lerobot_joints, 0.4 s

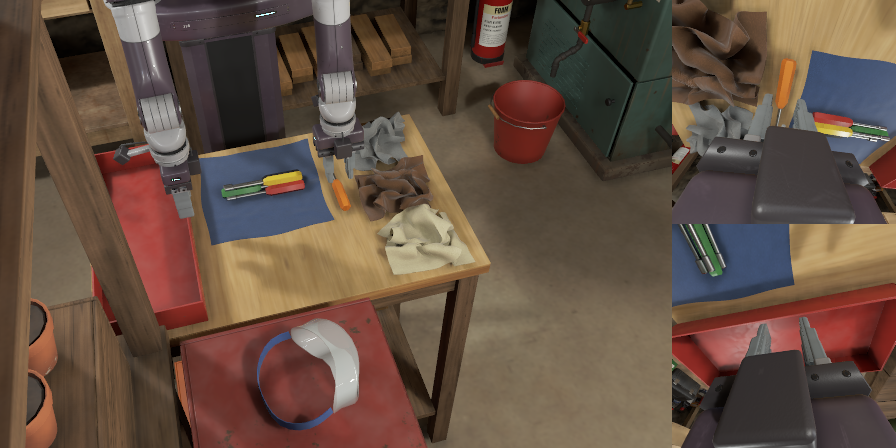R joints -3 42 33 79 0 27 -88, 479 -168 911, -1 0 -100, 100 1 -1, 43. L joints -5 42 40 82 1 16 5, 436 154 868, 0 0 -100, 1 -100 0, 32. Torso joints 814. Base. Camera 1479 -89 1874, -66 15 -74, 25 97 -3
{"right_j1.pos": -2.8, "right_j2.pos": 41.9, "right_j3.pos": 33.1, "right_j4.pos": 78.6, "right_j5.pos": 0.1, "right_j6.pos": 26.8, "right_j7.pos": -87.7, "right_grip.pos": 45, "left_j1.pos": -5.2, "left_j2.pos": 41.8, "left_j3.pos": 40.1, "left_j4.pos": 82.3, "left_j5.pos": 0.6, "left_j6.pos": 15.6, "left_j7.pos": 5.5, "left_grip.pos": 35, "t1.pos": 813.7, "forward.pos": 0.0, "left.pos": 0.0, "turn_left.pos": 0.0}

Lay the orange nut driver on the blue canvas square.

{"right_j1.pos": -2.8, "right_j2.pos": 41.9, "right_j3.pos": 33.1, "right_j4.pos": 78.6, "right_j5.pos": 0.1, "right_j6.pos": 26.8, "right_j7.pos": -87.7, "right_grip.pos": 45, "left_j1.pos": -5.3, "left_j2.pos": 46.3, "left_j3.pos": 40.5, "left_j4.pos": 79.3, "left_j5.pos": 0.6, "left_j6.pos": 13.7, "left_j7.pos": 5.4, "left_grip.pos": 35, "t1.pos": 813.7, "forward.pos": 0.1, "left.pos": 0.0, "turn_left.pos": 0.0}
